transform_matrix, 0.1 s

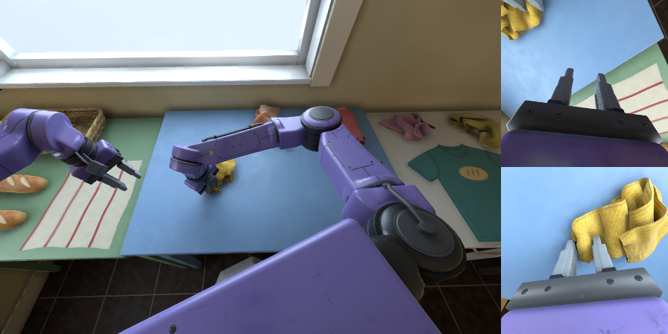R 437 -21 847, 9 -13 -99, 55 -82 16, 30. L 489 186 963, -10 -25 -96, -34 92 -20, 39. Base. Head -24 57. Camera 113 -28 1431, 49 -22 -84, -41 -91 0
right matrix: 0.828 0.553 0.089 0.437 0.560 -0.819 -0.127 -0.021 0.003 0.155 -0.988 0.847; gripper: 0.030
left matrix: -0.936 -0.339 -0.095 0.489 -0.308 0.919 -0.245 0.186 0.171 -0.200 -0.965 0.963; gripper: 0.039
base: 0.000 0.000 0.000
head: -0.419 1.002

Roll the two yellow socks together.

right matrix: 0.828 0.553 0.093 0.440 0.560 -0.817 -0.138 -0.025 0.000 0.167 -0.986 0.844; gripper: 0.026
left matrix: -0.936 -0.339 -0.096 0.490 -0.308 0.919 -0.245 0.185 0.171 -0.200 -0.965 0.963
